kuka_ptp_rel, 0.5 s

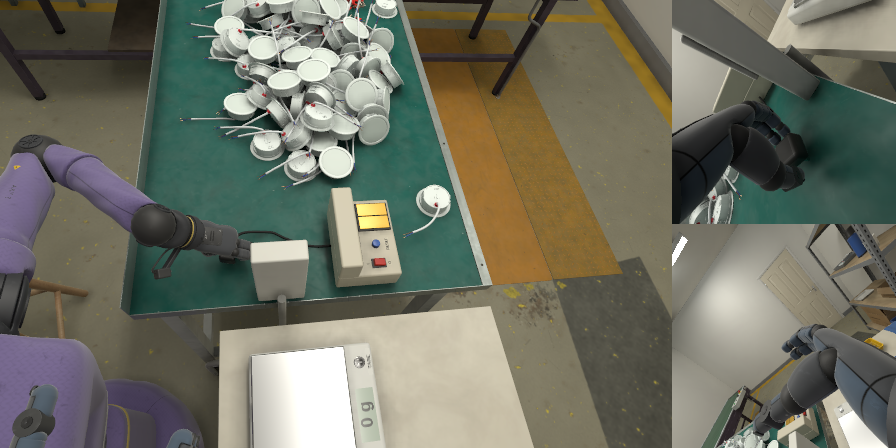R joints 136 14 -54 117 -129 93 -20, 435 53 530, 40 91 -7, 91 -40 -3, 83, tips 17 -11 104, 26 92 107, 7 92 107. L joints -16 76 32 142 -133 76 -146, 450 408 42, 3 28 -96, -99 11 0, 44, tips 17 -12 106, 26 -72 106, 7 -72 106. Torso joints 148. Camera 554 29 852, 15 47 -87, 99 -12 11

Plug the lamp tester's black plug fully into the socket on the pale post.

L: PTP_REL {A1 -0.09, A2 -0.08, A3 -0.16, A4 -0.13, A5 -0.21, A6 -0.22, A7 -0.07}
L: GRIP(42.9)
L: SET_thumb({thumb_x -0.1, thumb_y -3.8, thumb_z 0.1})
L: SET_index({index_x 0.0, index_y 5.1, index_z 0.0})
L: SET_middle({middle_x 0.0, middle_y 5.2, middle_z -0.2})
